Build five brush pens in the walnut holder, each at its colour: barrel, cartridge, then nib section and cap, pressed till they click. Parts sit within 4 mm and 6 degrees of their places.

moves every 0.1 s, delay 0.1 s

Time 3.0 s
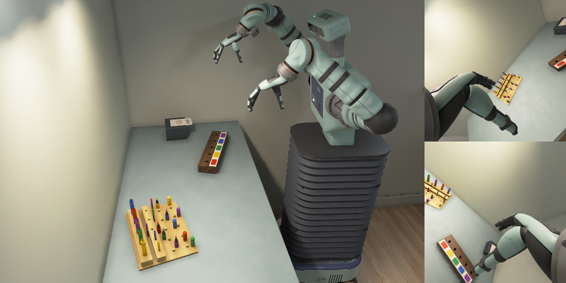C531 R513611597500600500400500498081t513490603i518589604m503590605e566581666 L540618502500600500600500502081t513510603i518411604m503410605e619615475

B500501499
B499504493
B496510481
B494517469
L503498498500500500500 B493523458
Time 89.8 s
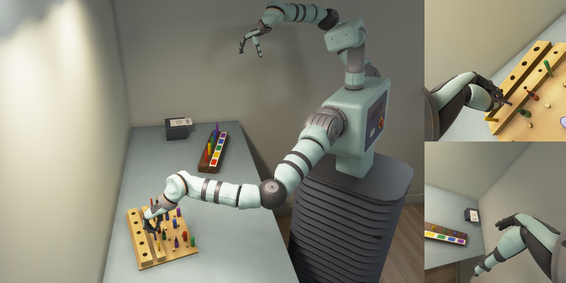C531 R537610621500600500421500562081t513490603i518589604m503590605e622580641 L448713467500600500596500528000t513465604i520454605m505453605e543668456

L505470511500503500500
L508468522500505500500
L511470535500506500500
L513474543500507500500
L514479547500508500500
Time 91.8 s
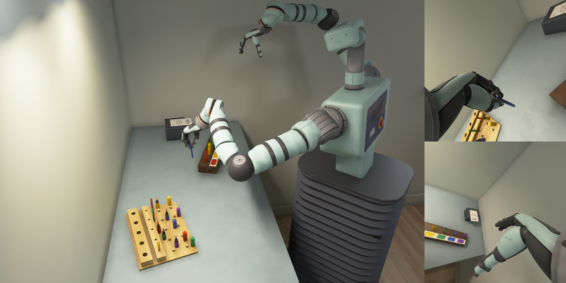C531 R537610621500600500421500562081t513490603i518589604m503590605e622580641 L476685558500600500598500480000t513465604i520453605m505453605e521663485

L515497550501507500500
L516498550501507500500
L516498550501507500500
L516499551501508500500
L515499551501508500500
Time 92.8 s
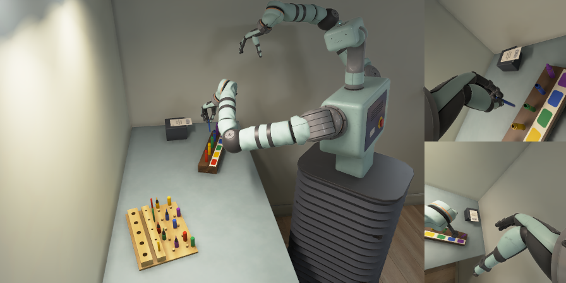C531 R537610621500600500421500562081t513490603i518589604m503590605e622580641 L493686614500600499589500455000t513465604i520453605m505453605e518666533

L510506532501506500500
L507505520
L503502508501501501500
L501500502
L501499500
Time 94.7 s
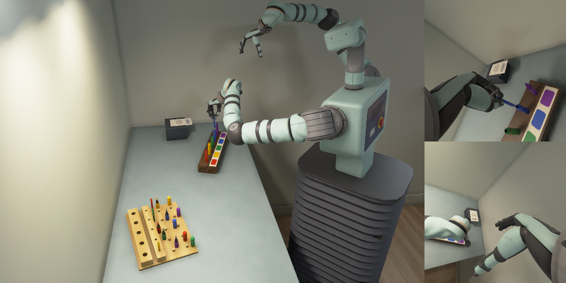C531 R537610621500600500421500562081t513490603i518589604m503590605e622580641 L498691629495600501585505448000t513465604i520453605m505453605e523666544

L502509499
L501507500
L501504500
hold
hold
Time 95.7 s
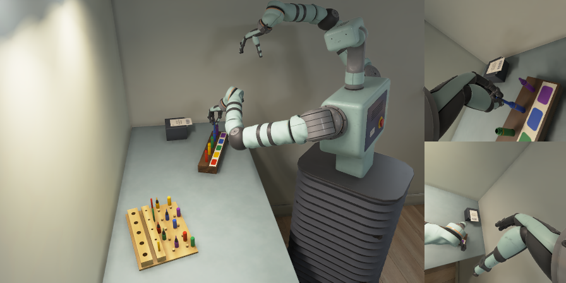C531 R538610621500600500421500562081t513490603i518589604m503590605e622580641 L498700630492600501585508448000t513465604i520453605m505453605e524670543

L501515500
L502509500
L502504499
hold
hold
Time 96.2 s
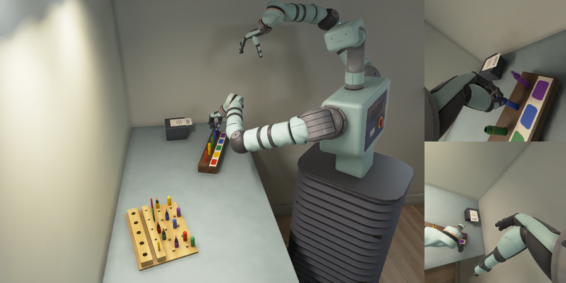C531 R538610621500600500421500562081t513490603i518589604m503590605e622580641 L498707630492600501585508448000t513465604i520453605m505453605e525674542

hold
L501497500t500499500i500501500m500500499
Lt500505500i500495500m500495500
L501497499t500512500i501490500m500490500
L501497499t500514500i501489500m500489500
Li500491500m500491500
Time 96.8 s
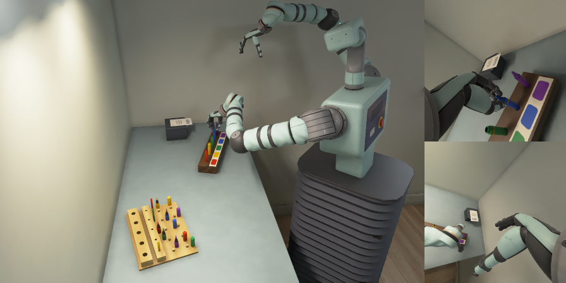C531 R537610621500600500421500562081t513490603i518589604m503590605e622580641 L498706629492600501585508448013t513472604i520447605m505447605e525674542

L501493500
L501475500i499499500m500499500
L501461499
L502471499
hold
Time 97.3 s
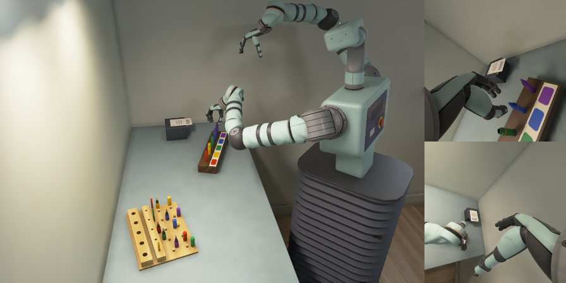C531 R537610621500600500421500562081t513490603i518589604m503590605e622580641 L498695630492600502585508447027t512480604i520441605m505441605e524670543

L501497500
hold
hold
hold
hold
L499499497
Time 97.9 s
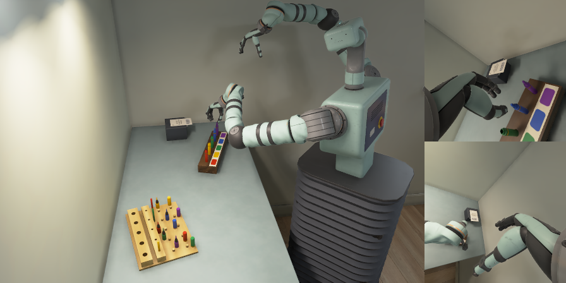C531 R537610621500600500421500562081t513490603i518589604m503590605e622580641 L498694630492600501585508448027t512480604i520441605m505441605e524669543

L488502486501497498500
L469508465501492494500e495509476
L450516438501487491500e495515460
L435520409501483490500e496518444
L429519381501480490500e500517431
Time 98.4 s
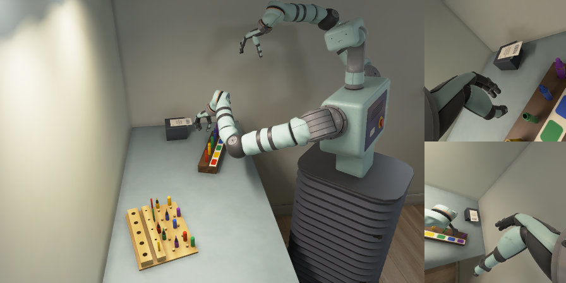C531 R538610622500600500421500562081t513490603i518589604m503590605e622580641 L481700610502600502592499461027t512480604i520441605m505441605e522673532

L433514358501478493500e505512423
L443503345500478497500e511503420
L458489344498480500500e516494424
L474475354496483503500e518487433
L487465377495486506500e518482445
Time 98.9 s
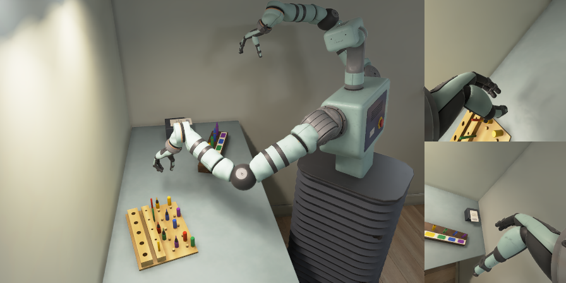C531 R537610621500600500421500562081t513490603i518589604m503590605e622580641 L448702532509599506600491498027t512480604i520441605m505441605e525677490

L495463407494490506500e515481460
L500469438495494505500
L501482468497497503500
L501493489
hold
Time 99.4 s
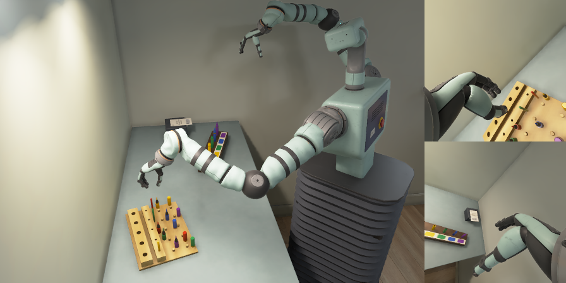C531 R538610621500600500421500562081t513490603i518589604m503590605e622580641 L444688495500600501599500511027t512480604i520441605m505441605e532669469

hold
L502498501
hold
hold
L502498501
L502498502
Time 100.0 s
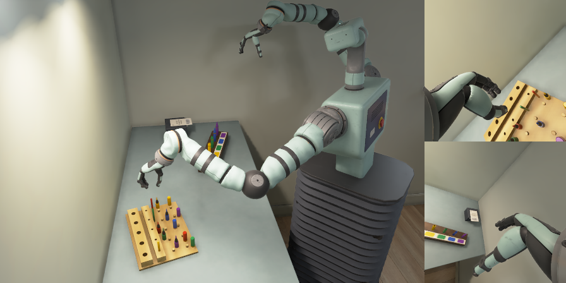C531 R537610621500600500421500562081t513490603i518589604m503590605e622580641 L444688494500600500599500511027t512480604i520441605m505441605e532669469

hold
hold
L501508500t500499500
L500521499m500499500
L498535499t500497500m500501500
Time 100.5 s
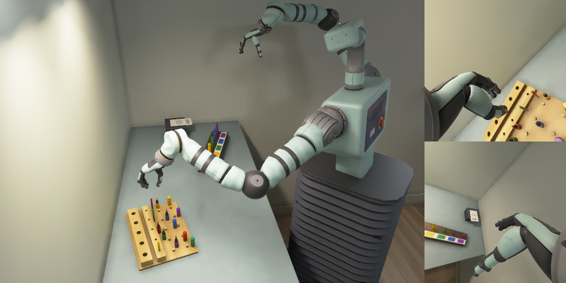C531 R537610621500600500421500562081t513490603i518589604m503590605e622580641 L444690495500600500599500511027t512480604i520441605m505441605e532670469

L497545499t500498500i500501500
L498540499t500497500i500504500m500504500
L499529500499499501500i500501500m500501500
L501520500t500499500i500501500m500501500
L502514500t500499500
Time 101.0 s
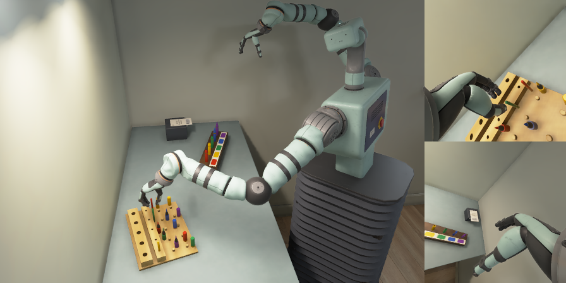C531 R537610621500600500421500562081t513490603i518589604m503590605e622580641 L442711494500600500599500512021t513477604i520444605m505443605e535678472

L502509500i500501500m500501500
L501505500t501500500i500499500m500500501
L501502500t500498500i500501500m500501500
Lt500501500
Lt500498500
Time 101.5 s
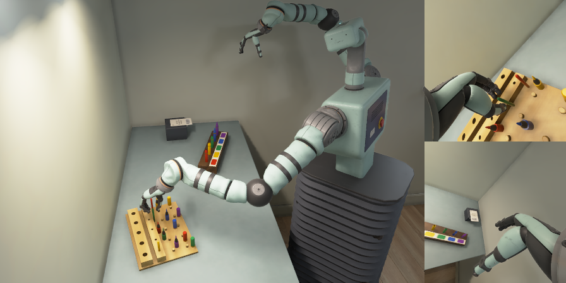C531 R537610621500600500421500562081t513490603i518589604m503590605e622580641 L442716494500600500599500512020t513476604i520443605m505443605e536680473

Lt500501500m500501500
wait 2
Lt500496500i500504500m500504500
hold
Lt500496500i500504500m500505500
Lt500496500i500504500m500505500
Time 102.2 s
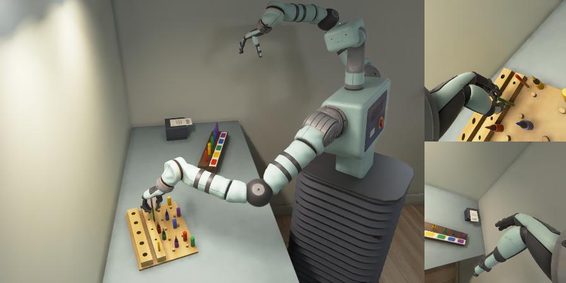C531 R537610621500600500421500562081t513490603i518589604m503590605e622580641 L442717494500600500599500512013t513473604i520448605m505448605e536680473

Lt500496500i500504500m500505500
Lt500496500i500505500m500505500
Lt500496500i500505500m500505500
Lt499496500i500505500m500505500
Lt499500500m500501500
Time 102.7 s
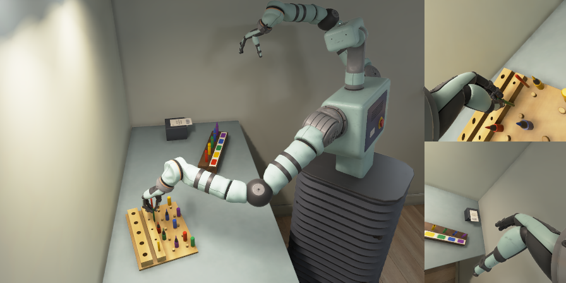C531 R537610621500600500421500562081t513490603i518589604m503590605e622580641 L442717494500600500599500512001t513468605i520454606m505455605e536680473

Lt500498499i500501499m500500499
L502495500i500499499
L502490500t501495498i500501499m500503499
L501484500t500495499
L501479501
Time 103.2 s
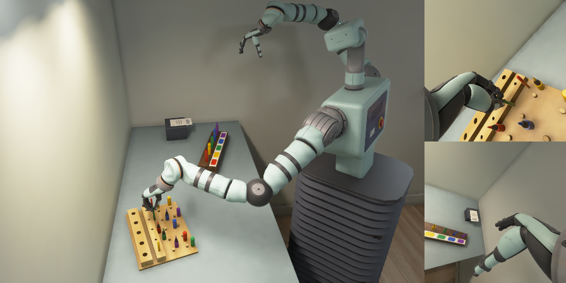C531 R537610621500600500421500562081t513490603i518589604m503590605e622580641 L442714494500600499599500512000t513467604i520455605m506456605e535680472

L505478508500502500500
L510480520500504500500
L515483533500506500500
L518485543500508500500
L520485547501509499500
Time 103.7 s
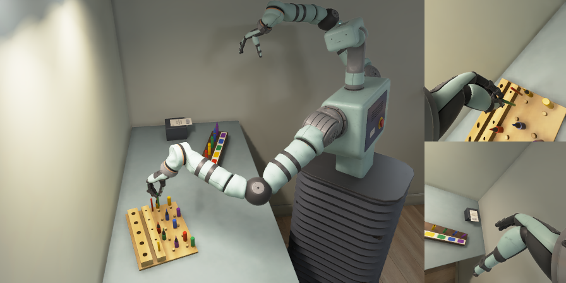C531 R537610621500600500421500562081t513490603i518589604m503590605e622580641 L447705505499600499600501505000t513467605i521455605m506456605e535678472

L521487549501509499500
L522488549500509500500
L522488549500509500500
L521488549501509499500
L521489550501509499500
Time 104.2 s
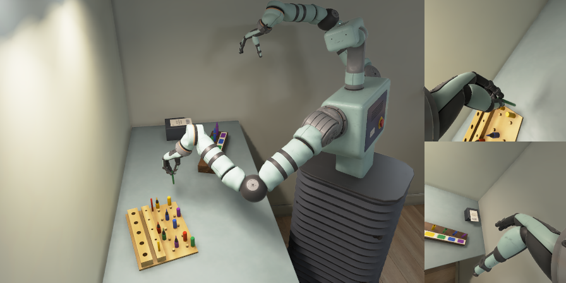C531 R537610621500600500421500562081t513490603i518589604m503590605e622580641 L458699531500600499599500488000t513467605i521455605m506456605e532680478

L521489549500509500500
L521490549500509500500
L521490549501509500500t501497499i499503500
L522490549501509500500e491504532
L522490549501509500500
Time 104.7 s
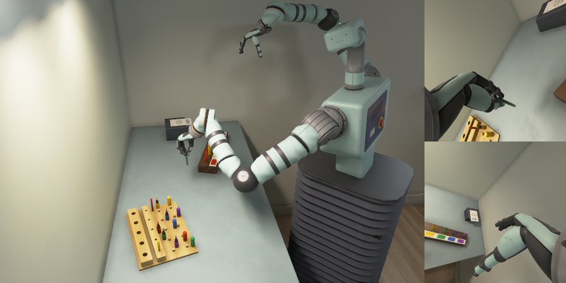C531 R537610621500600500421500562081t513490603i518589604m503590605e622580641 L470694558499600500596500471000t513467605i521455606m506456605e526680490

L522490549501509499500
L521491549500508499500
L521492549500508500500
L521492549501509500500
L522492549501509500500
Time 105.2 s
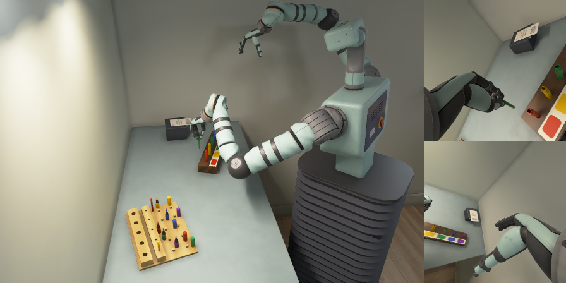C531 R537610621500600500421500562081t513490603i518589604m503590605e622580641 L482690585500600499590500456000t514467605i520455606m506457605e523680510

L522493549500509500500
L522494549500509500500
L519497543501508500500
L515500532501507500500
L510501520
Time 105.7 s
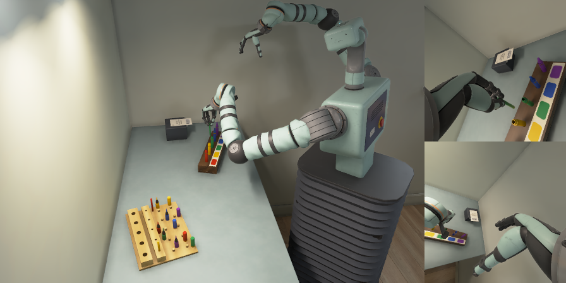C531 R537610621500600500421500562081t513490603i518589604m503590605e622580641 L493688610500600499582499442000t514467605i520455606m506457605e523678530

L505500509501502501500
L503500502
L502499500
hold
L501498500
hold
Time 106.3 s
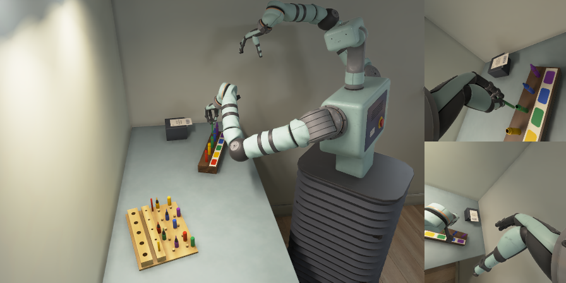C531 R537610621500600500421500562081t513490603i518589604m503590605e622580641 L495689614500600500580500440000t514467605i520455606m506457605e524677534

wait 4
L501499499
hold
L501498499
hold
hold
L501503502
L500508504
L500509503
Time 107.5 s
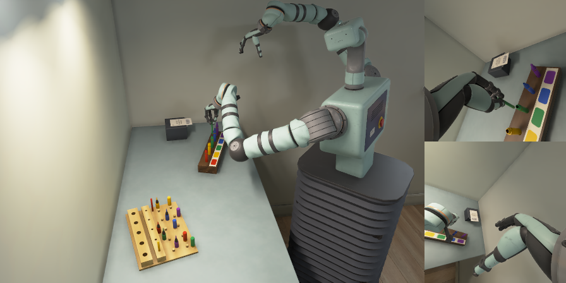C531 R537610621500600500421500562081t513490603i518589604m503590605e622580641 L495690614500600500580500440000t514467605i520455606m506457605e524678533

L501508501
L502506500
L501504499
hold
Lm500501500
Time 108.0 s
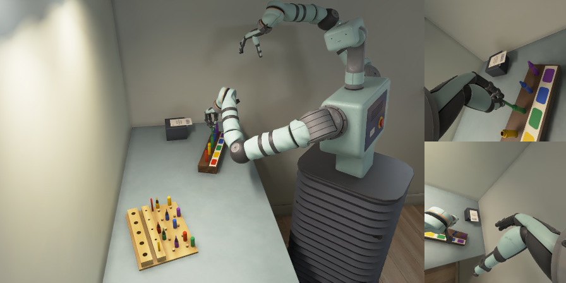C531 R537610621500600500421500562081t513490603i518589604m503590605e622580641 L494695615500600500580500440000t514467605i520455606m506457605e525680533

hold
hold
L502506498
L503514497
L503519497
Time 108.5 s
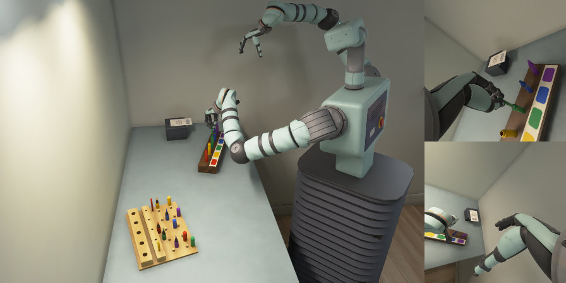C531 R537610621500600500421500562081t513490603i518589604m503590605e622580641 L495696615500600500580500440000t514467605i520455606m506456606e526680532

L502520499
L501516500
L501509500
hold
L502500500
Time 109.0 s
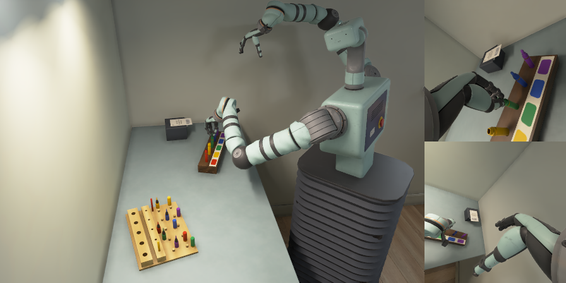C531 R537610621500600500421500562081t513490603i518589604m503590605e622580641 L495706614500600500580500440000t514467605i520455606m506456606e527684530

hold
hold
L501497499t500497499i499502499
Lt500499500i500501500m500501500
L501497500t500501500i500499500m500499500
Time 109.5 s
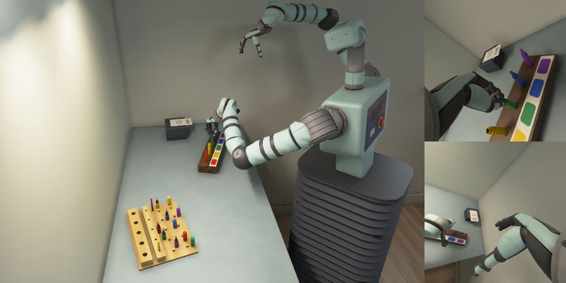C531 R537610621500600500421500562081t513490603i518589604m503590605e622580641 L495706614500600500580500440000t513468605i520455606m506456606e528684530

L501497500t500501500i500499500m500498500
L501497500t500502500i500498500m500497500
L501496500t500503500i500497500m500497500
L502492500t500506500i500492500m500492500
L501487497500499500500t500508500i500489499m500488499
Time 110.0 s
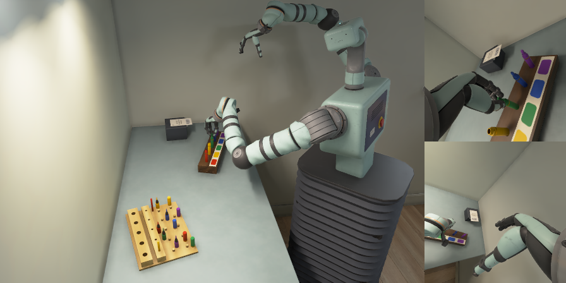C531 R537610621500600500421500562081t513490603i518589604m503590605e622580641 L495705614500600500580500440006t513471605i521452606m506453606e527684530

L497487484500497500500t500505500i500490499m500489499
L494490470500494500500i499493498
L492493458500492500500i499499500m500500501
L490495451500491500500i500503501m500503501
L489498448499491500500t499500500m500503500
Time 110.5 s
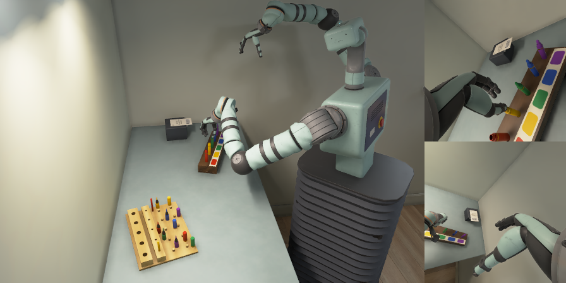C531 R537610621500600500421500562081t513490603i518589604m503590605e622580641 L491700600500600501585501448022t513476605i520442605m506442605e526685522

L489499448499491499500i500503500
L488499448499490499500
L488500448500490500500
L489500448500491500500
L490500448499491500500
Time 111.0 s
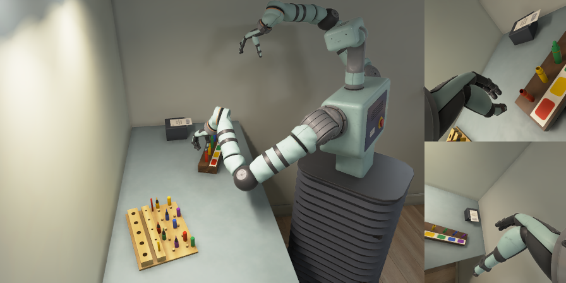C531 R537610621500600500421500562081t513490603i518589604m503590605e622580641 L484701571500600501593500464019t512476605i520445605m506445605e528686500

L490500449499491500500
L489501449499490500500
L489501449499490500500
L489501449499491500500e515497472
L489501449499491500500
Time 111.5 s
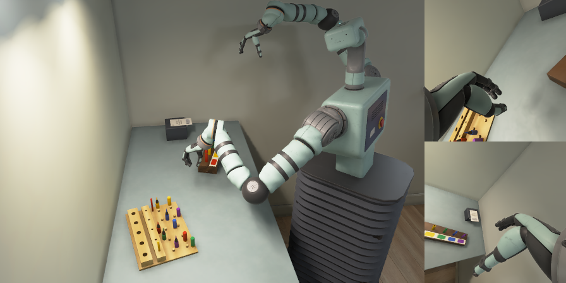C531 R537610621500600500421500562081t513490603i518589604m503590605e622580641 L476702543500600500598500481019t512476605i520445605m506445605e534683479

L490501450500490500500
L490501449500490501500
L490502449499491501500
L489502449499491500500
L489502449499490500500
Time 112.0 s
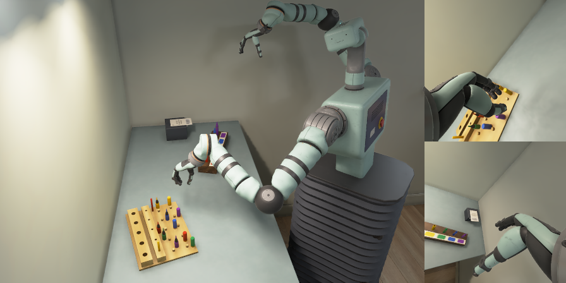C531 R537610621500600500421500562081t513490603i518589604m503590605e622580641 L469704514500600501600500499019t512476605i520445605m506445605e543680464

L489502449499490500500
L489503449499491500500e510500492
L490503449499491501500
L490503450499490501500
L490504450499490500500
